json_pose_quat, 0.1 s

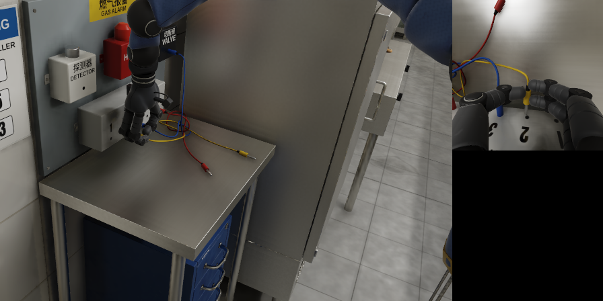R 256 -977 86, -9 -10 -99, 91 40 -12, 4, tips 0 -14 159, 15 10 161, -15 14 161. Base. Camera 818 -37 701, -60 -63 -50, -77 62 13
{"arm": {"position": [0.256, -0.977, 0.086], "rotation": [0.012, -0.542, -0.838, 0.065], "gripper": 0.004, "thumb": [0.000, -0.014, 0.159], "index": [0.015, 0.010, 0.161], "middle": [-0.015, 0.014, 0.161]}, "base": [0.000, 0.000, 0.000]}

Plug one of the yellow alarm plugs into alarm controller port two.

{"arm": {"position": [0.257, -0.979, 0.087], "rotation": [0.008, -0.530, -0.845, 0.063], "gripper": 0.000, "thumb": [0.000, 0.003, 0.148], "index": [0.015, -0.003, 0.152], "middle": [-0.015, -0.002, 0.152]}}
